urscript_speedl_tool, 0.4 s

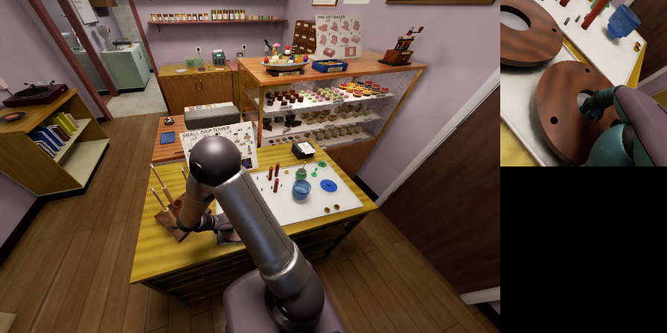R -111 736 355, 4 100 2, 89 -5 46, 74, tips 15 2 125, 24 91 126, 6 92 125, -10 40 66, -21 39 59. Base. Camera 774, 0 70 72, 100 0 0

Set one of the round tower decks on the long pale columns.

speedl(in_tool([0.000, 0.000, 0.000, 0.00, 0.00, 0.00]), a=5)
rq_move(79)
set_thumb([-0.001, 0.010, 0.000])
set_index([0.000, -0.011, 0.000])
set_middle([0.000, -0.019, 0.000])
set_ring([0.000, 0.000, 0.000])
set_little([0.000, 0.000, 0.000])
set_base([0.000, 0.000, 0.000])
